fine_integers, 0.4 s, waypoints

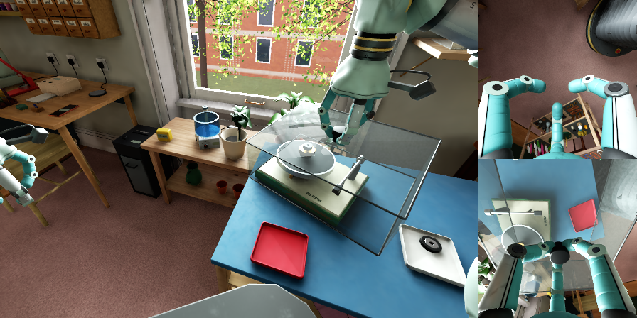R 400 -335 304, 0 0 -100, 0 100 0, 14, tips 0 -12 143, 14 9 145, -14 9 145. L 512 316 210, 0 0 -100, -70 -72 1, 40, tips 0 28 133, 24 -14 133, -24 -14 133. Base. Head -17 38. Camera 108 -26 533, 75 -23 -62, -29 -96 0
40041,-33526,30411,52,31380,-76,1440,0,-1248,14299,1409,880,14468,-1412,856,14459,51164,31552,20957,29051,-11838,-36,3957,0,2772,13310,2425,-1379,13278,-2413,-1368,13288,0,0,0,-2984,6637

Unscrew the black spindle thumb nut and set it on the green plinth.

39815,-33346,30522,45,31412,-39,4557,0,2152,11600,-3192,-1619,8769,3187,-1545,9058,51182,31551,20946,29048,-11840,-31,3990,0,2700,13249,2409,-1391,13261,-2440,-1378,13300,1,1,1,-2978,6637
